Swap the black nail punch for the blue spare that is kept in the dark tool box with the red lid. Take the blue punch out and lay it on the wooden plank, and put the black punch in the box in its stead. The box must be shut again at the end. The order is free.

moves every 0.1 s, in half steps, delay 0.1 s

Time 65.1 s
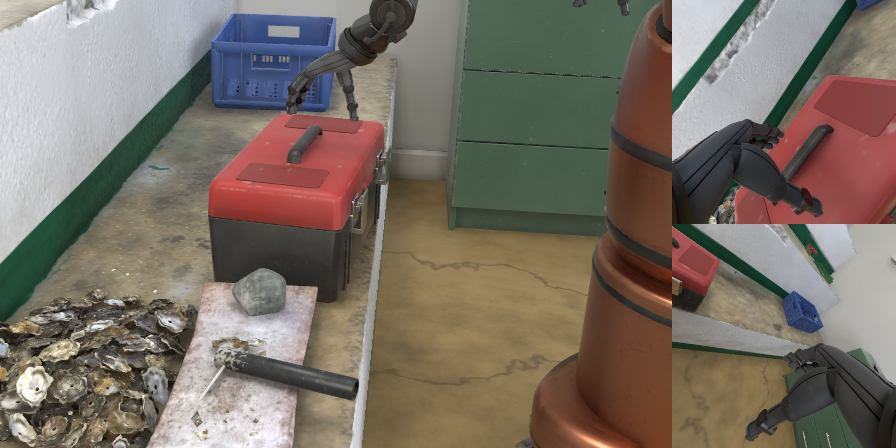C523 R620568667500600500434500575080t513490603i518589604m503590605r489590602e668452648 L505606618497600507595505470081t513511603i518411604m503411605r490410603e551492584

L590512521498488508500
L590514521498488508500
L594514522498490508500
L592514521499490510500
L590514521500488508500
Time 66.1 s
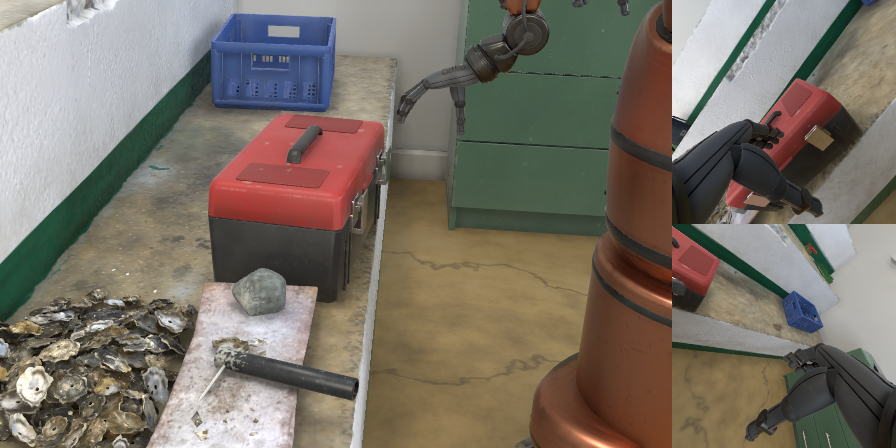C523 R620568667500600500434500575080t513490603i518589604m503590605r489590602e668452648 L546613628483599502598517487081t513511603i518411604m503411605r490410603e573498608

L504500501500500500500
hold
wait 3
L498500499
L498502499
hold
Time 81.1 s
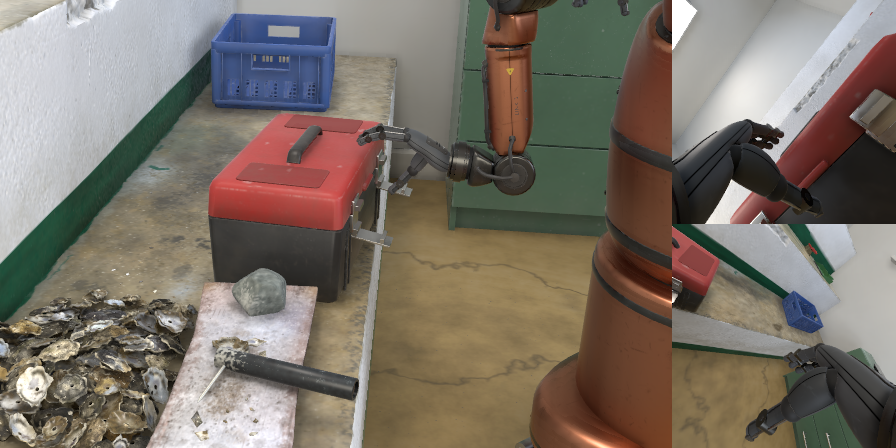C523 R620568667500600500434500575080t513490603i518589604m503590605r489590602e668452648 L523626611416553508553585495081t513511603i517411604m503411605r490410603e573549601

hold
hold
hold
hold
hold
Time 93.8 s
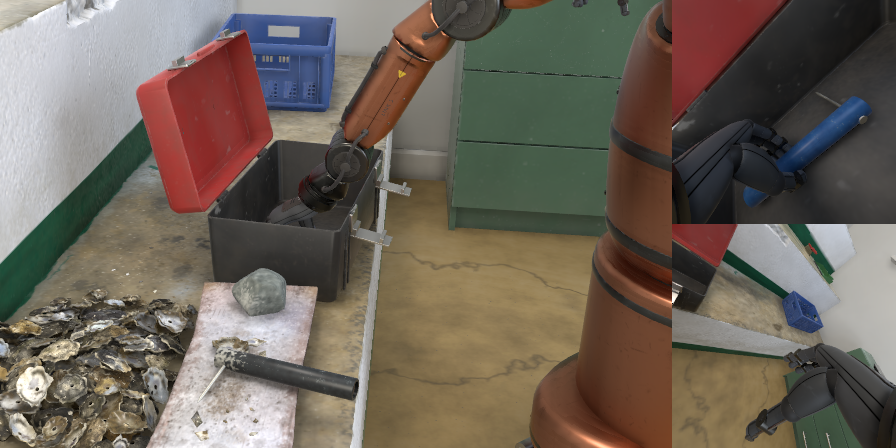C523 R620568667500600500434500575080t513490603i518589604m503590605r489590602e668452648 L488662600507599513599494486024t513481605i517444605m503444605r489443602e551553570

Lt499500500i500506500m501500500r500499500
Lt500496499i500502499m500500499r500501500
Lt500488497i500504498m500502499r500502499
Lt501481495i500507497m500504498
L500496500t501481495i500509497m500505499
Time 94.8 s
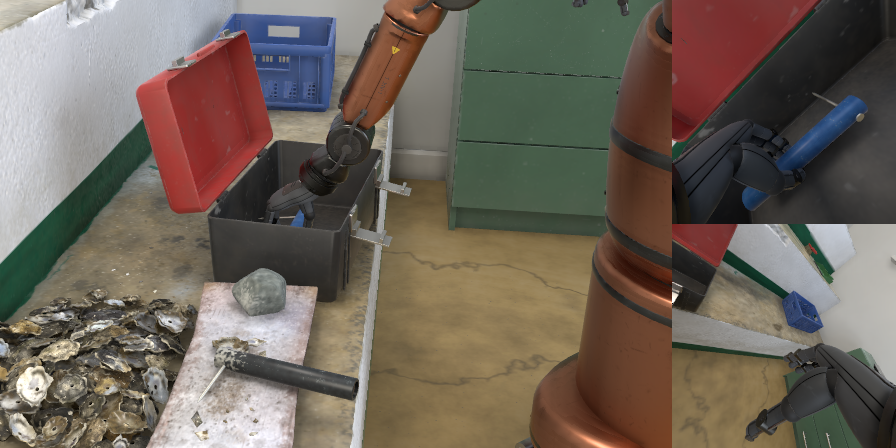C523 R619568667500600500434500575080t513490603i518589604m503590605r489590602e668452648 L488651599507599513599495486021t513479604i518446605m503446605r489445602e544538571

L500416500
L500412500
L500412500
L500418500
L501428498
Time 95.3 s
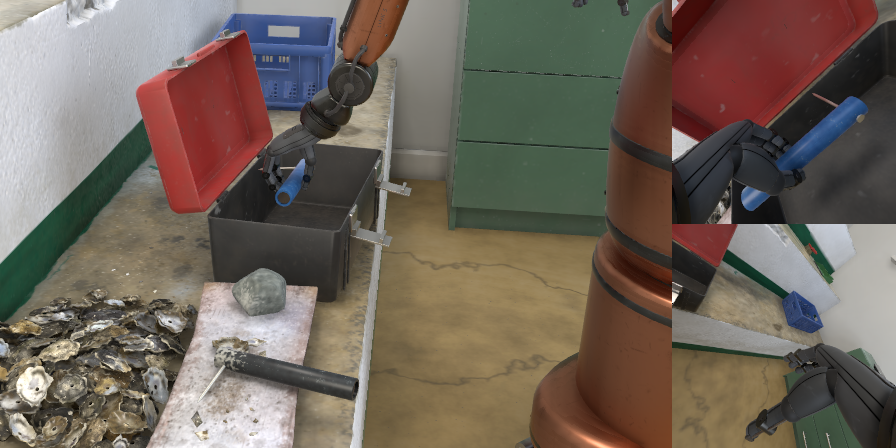C523 R620568667500600500434500575080t513490603i518589604m503590605r489590602e668452648 L488627600507599513599495486021t513479604i518446605m503446605r489445602e541513571

L500448500
L500466500
L500484500
hold
hold
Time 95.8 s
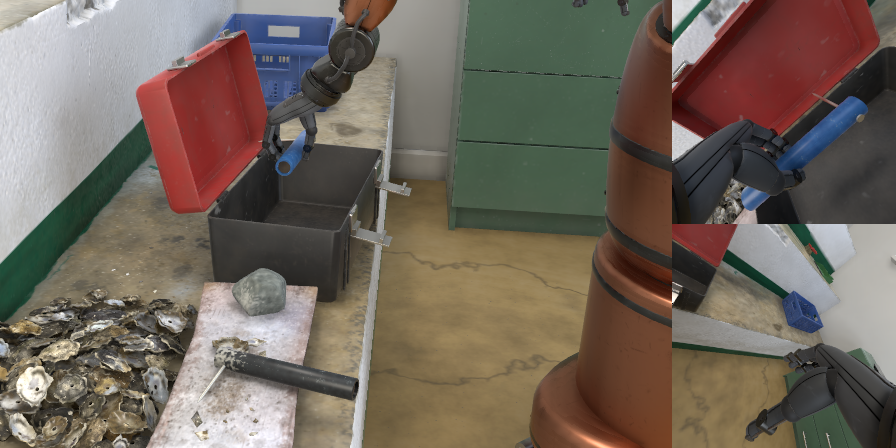C523 R620568667500600500434500575080t513490603i518589604m503590605r489590602e668452648 L488619599507599513599495486021t513479604i518446605m503446605r489445602e542505571

L505496481500488500500
L513494460500474500500
L516492450500468500500
L517492447500466500500
L517492445500464500500
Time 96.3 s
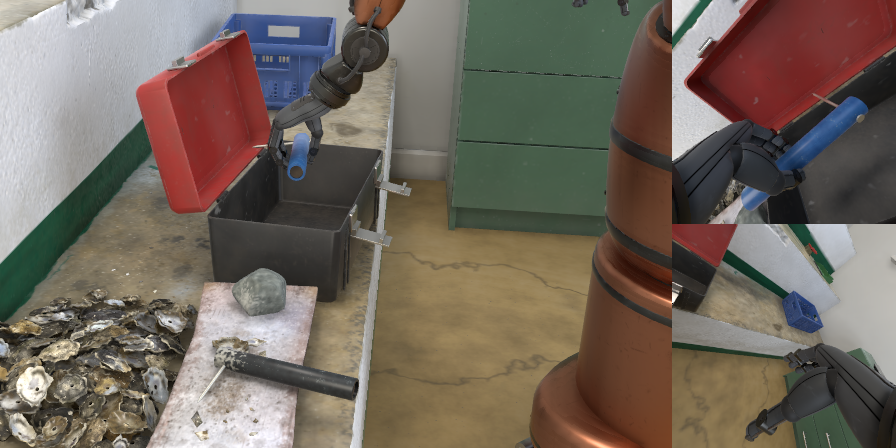C523 R620568667500600500434500575080t513490603i518589604m503590605r489590602e668452648 L491618589504599515599494509021t513479604i518446605m503446605r489445602e543501572

L517494447500464500500
L514494448500466500500
L515494446500466500500
L513494445500464500500
L510496449500464500500
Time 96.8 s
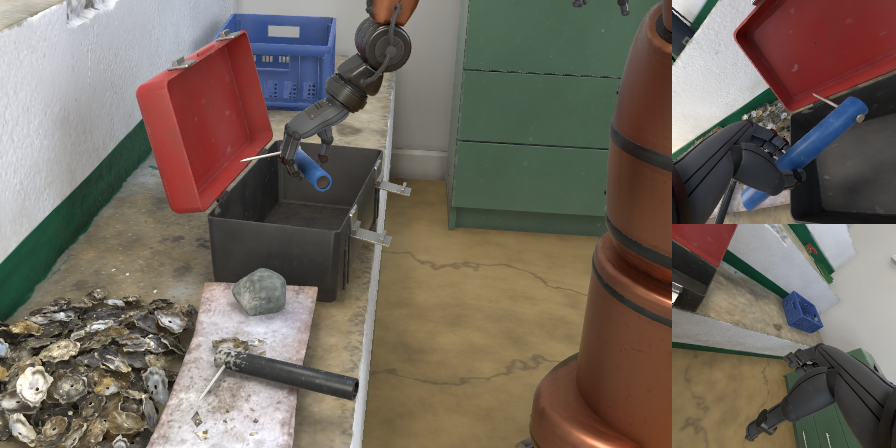C523 R620568667500600500434500575080t513490603i518589604m503590605r489590602e668452648 L495617574499599516591494542021t513479604i518446605m503446605r489445602e544498573

L508496450500466500500
L506498450500466500500e500500500
L502500449500464500500e501506504
L499502450499464498500e503508511
L497502449499466498500e504512516
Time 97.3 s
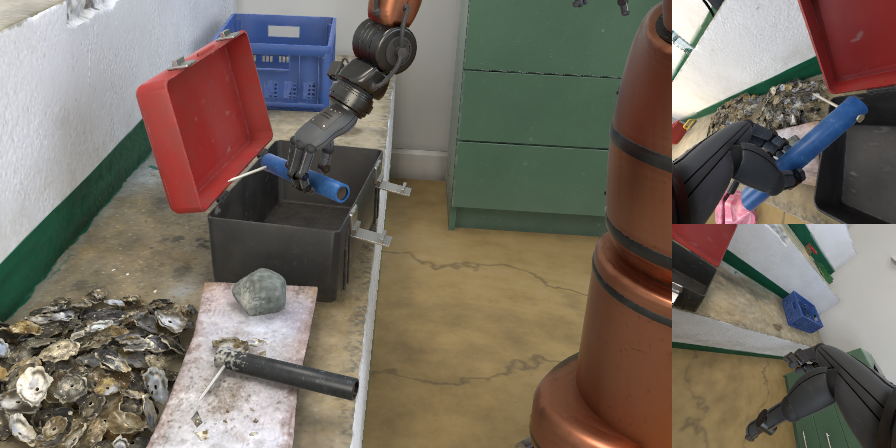C523 R620568667500600500434500575080t513490603i518589604m503590605r489590602e668452648 L496617560495599515571494570021t513479604i518446605m503446605r489445602e544498574

L495502451500466500500e505518520
L491502452499464502500e505522520
L490502454498464499500e498518501
L490504454500466500500
L491506452500464500500
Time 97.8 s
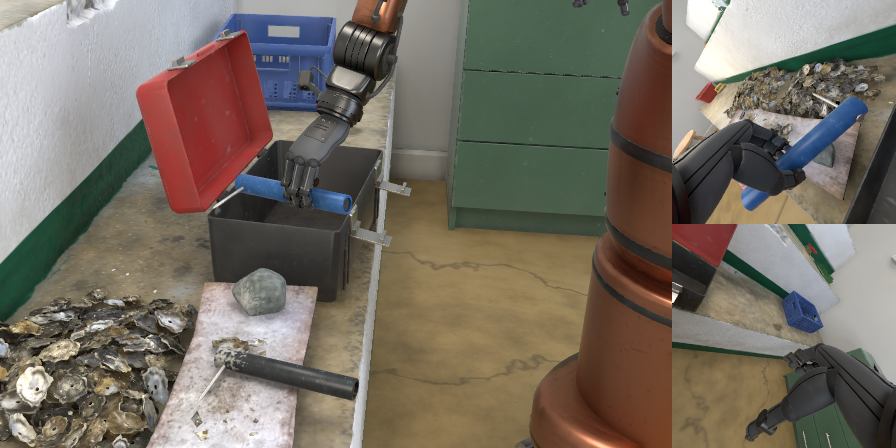C523 R620568667500600500434500575080t513490603i518589604m503590605r489590602e668452648 L493618547490599512545493589021t513479604i518446605m503446605r489445602e543503574

L489508451500464500500
L490510454500464500500
L490518454500464500500
L490526454500466500500
L490540454500466500500
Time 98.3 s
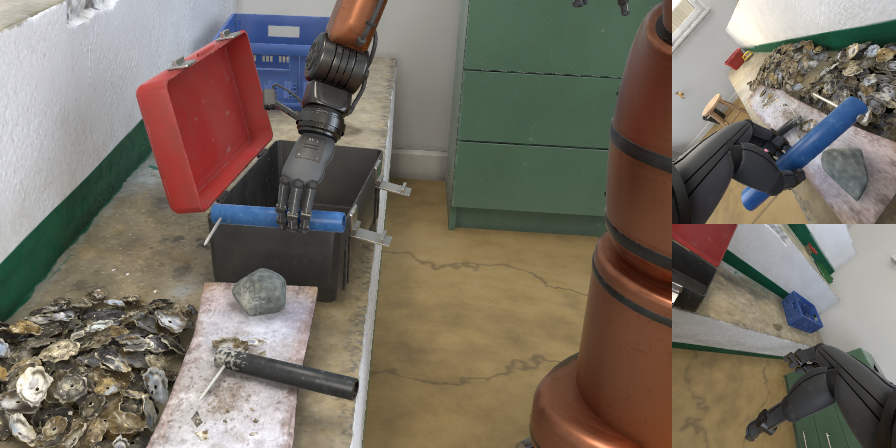C523 R620568667500600500434500575080t513490603i518589604m503590605r489590602e668452648 L490622534487599508512493599021t513479604i518446605m503446605r489445602e538509558

L490552454500464500500
L490566454500466500500
L491574458500472500500
L495570472500480500500
L498558485501488502500
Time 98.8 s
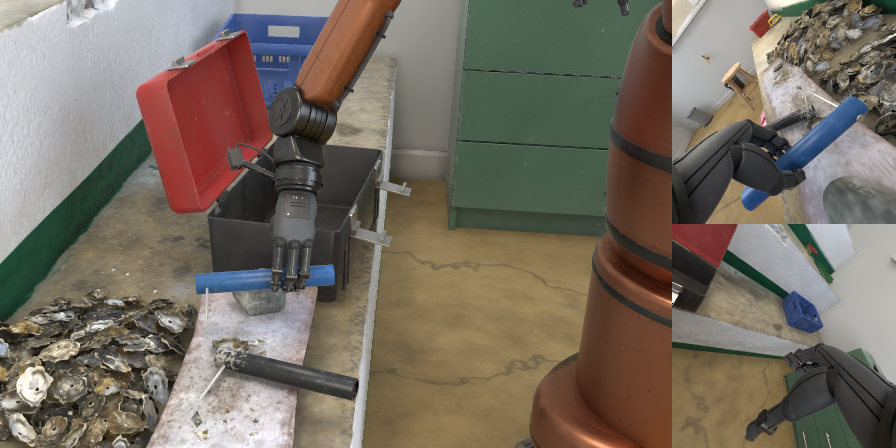C523 R619568667500600500434500575080t513490603i518589604m503590605r489590602e668452648 L488640523486599504483493598021t513479604i518446605m503446605r489445602e538532547

L499546496
L499538498
L498534499500500500500
L500528500
L499516502
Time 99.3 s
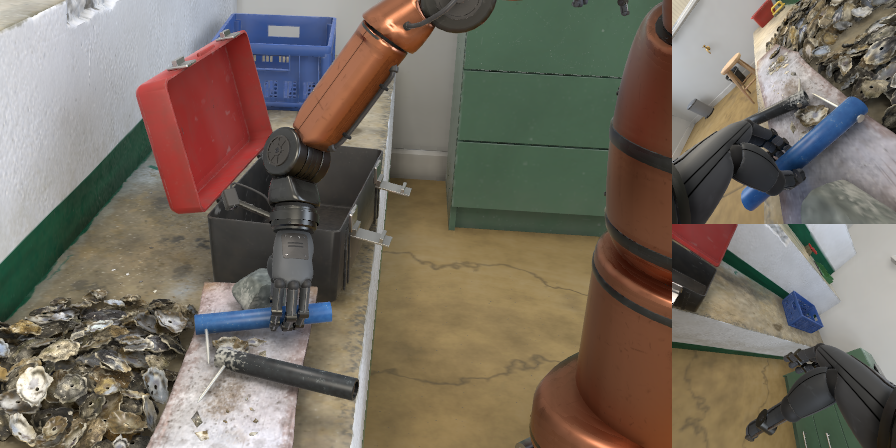C523 R619568667500600500434500575080t513490603i518589604m503590605r489590602e668452648 L487651522485599505481493598020t513479604i518446605m503446605r489445602e542548545

L500504500
hold
hold
hold
hold
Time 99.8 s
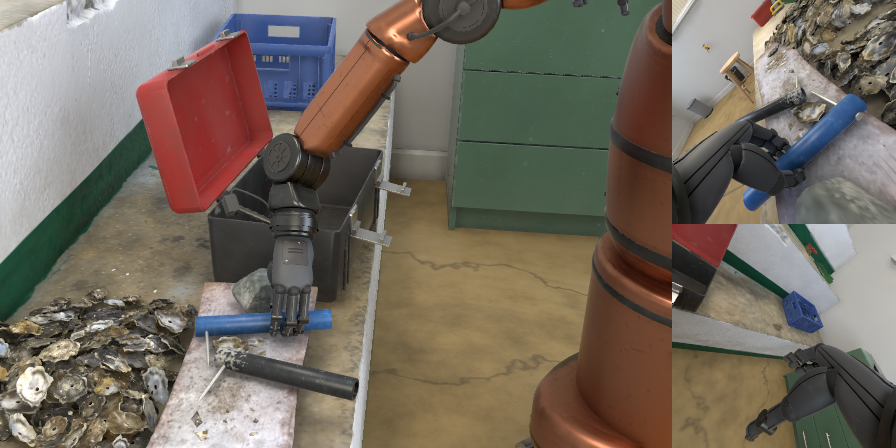C523 R620568667500600500434500575080t513490603i518589604m503590605r489590602e668452648 L487652522485599505481493598020t513479604i518446605m503446605r489445602e543549545

hold
hold
hold
Lt500490498i499506499m501503499
Lt500498500i500501500m500501500r500501500
Lt500502500i500498500m500498500r500498500
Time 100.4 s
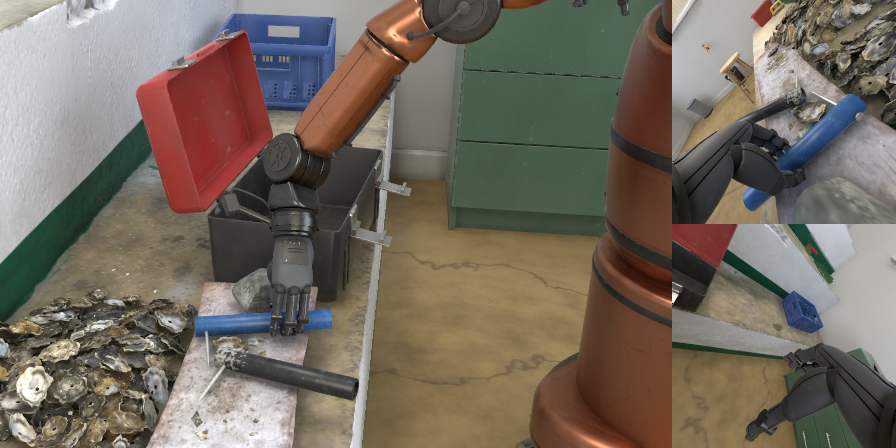C523 R620568667500600500434500575080t513490603i518589604m503590605r489590602e668452648 L487652522485599505481493598022t513480605i517446605m503446605r489445602e543549545

Lt500503500i500496500m499496500r500496500
Lt500507500i500490500m500490500r500492500
Lt500511500i500486500m500487500r500489500
Lt500507500i500490500r500490500
hold
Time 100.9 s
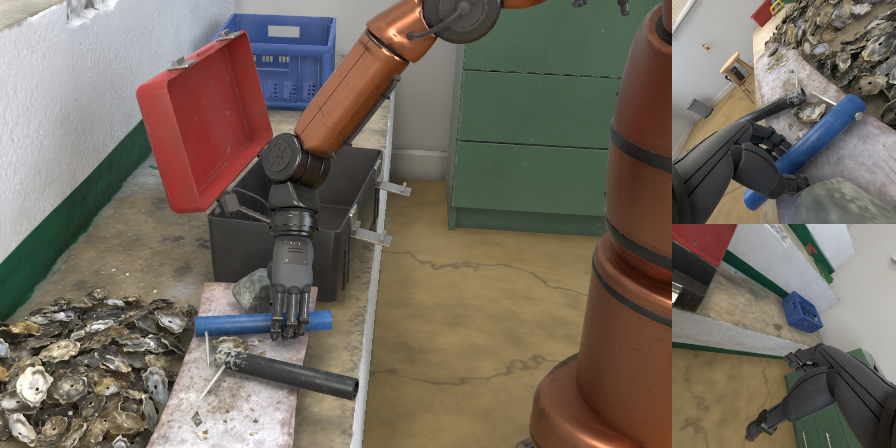C523 R620568667500600500434500575080t513490603i518589604m503590605r489590602e668452648 L487652522485599505481493598044t513490605i518433606m503433605r489434602e543548545

hold
hold
L500492500
L500472500
L501452498
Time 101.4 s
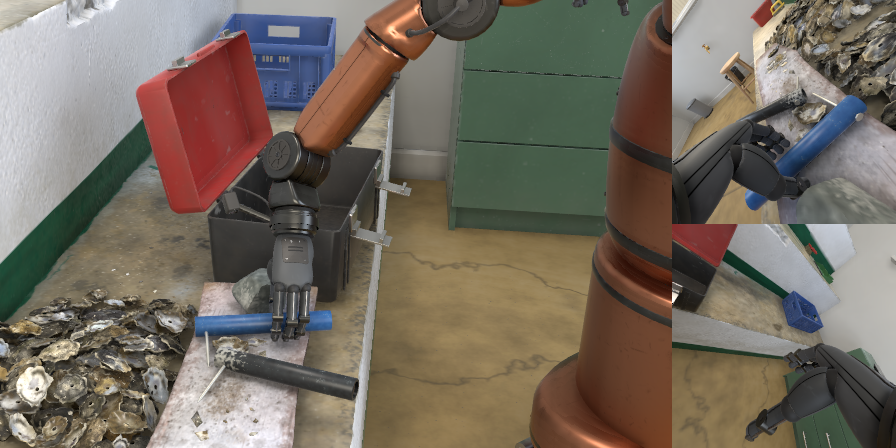C523 R619568667500600500434500575080t513490603i518589604m503590605r489590602e668452648 L487649522485599504481493598046t513490605i518432605m503431605r489432602e541544545

L501438496498502499500e476422510
L502438486499508498500e481422509
L502450463498520493500
L503466445496528491500
L502480440494532490500
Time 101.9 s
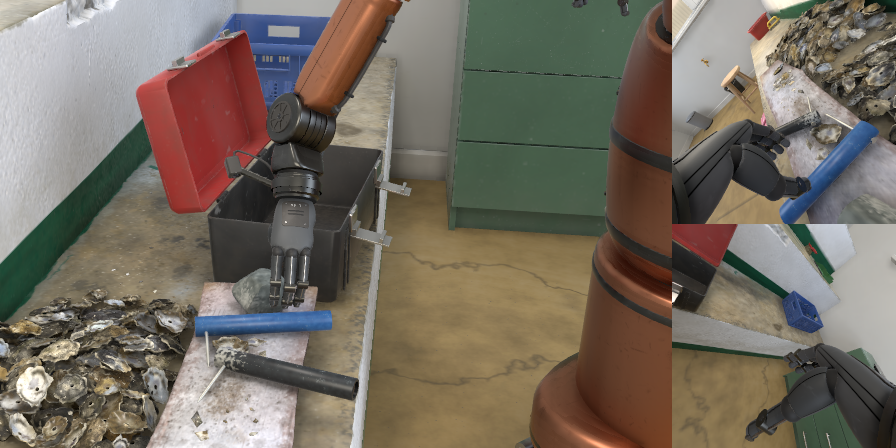C523 R620568667500600500434500575080t513490603i518589604m503590605r489590602e668452648 L488635514489599504494495600046t513490605i518432605m503431605r489432602e536526544

L504490441494532490500
L504494439496532491500
L504494439496532491500
L504494439494532490500
L502494447496530491500
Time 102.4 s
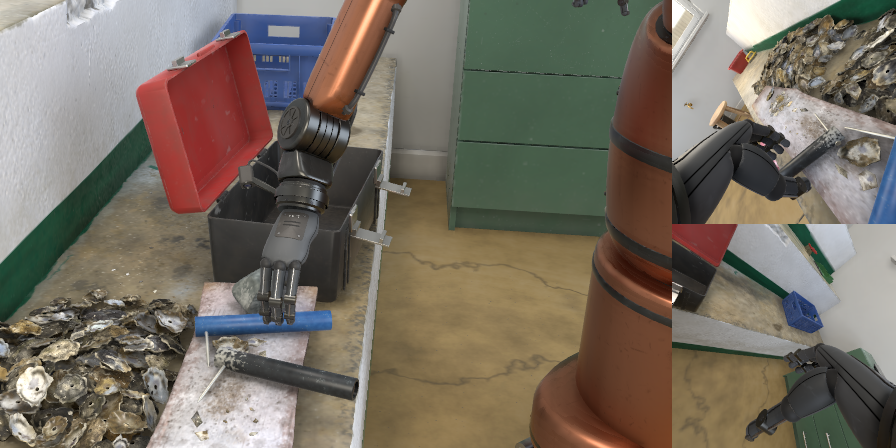C523 R620568667500600500434500575080t513490603i518589604m503590605r489590602e668452648 L489634498499600501525499597046t513490605i518432605m503431605r489432602e536523537

L502496455498524493500
L502498471497516495500
L502498486
hold
hold
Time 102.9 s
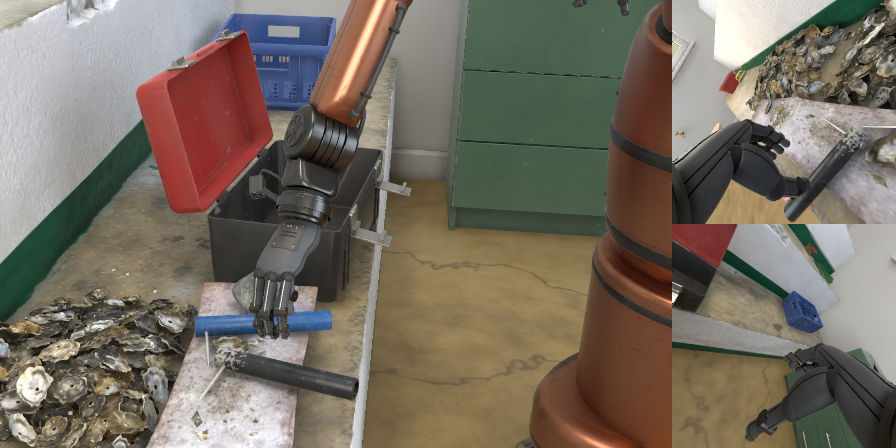C523 R620568667500600500434500575080t513490603i518589604m503590605r489590602e668452648 L490633491504600499537500593046t513490605i518432605m503431605r489432602e537523534

L496518499t500502500i500497500m500498500r500497500
L492536498
L490550497
L490558499
L494554498
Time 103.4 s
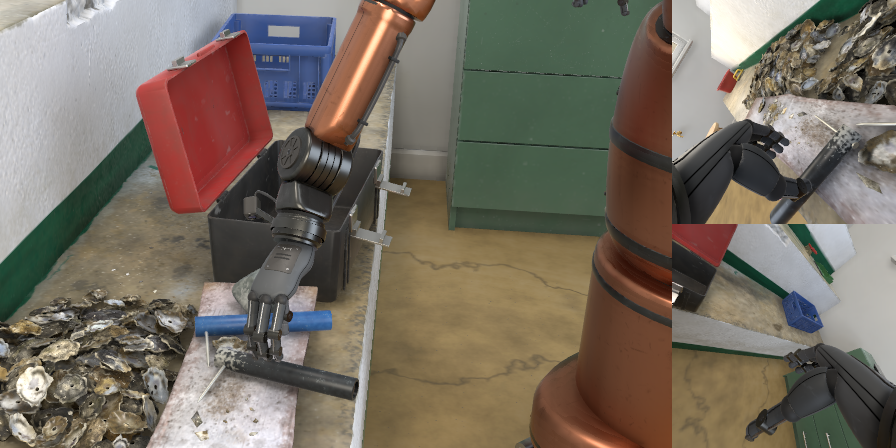C523 R620568667500600500434500575080t513490603i518589604m503590605r489590602e668452648 L488643490504600499537500593050t513492605i518429605m503429605r489429602e539535530

L498542499
L500532500
L500526500
L500514500
hold
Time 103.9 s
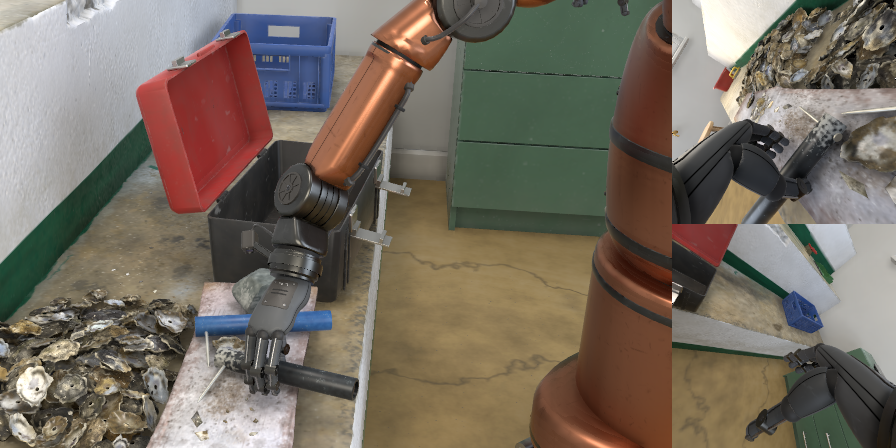C523 R620568667500600500434500575080t513490603i518589604m503590605r489590602e668452648 L488652490504600499537500593050t513492605i518429605m503429605r489429602e543546528

hold
hold
L500502500t500495500i500505500m500505500r500505500
L500504500
L500504500r500505500
Lt500496500i500505500m500505500r500505500
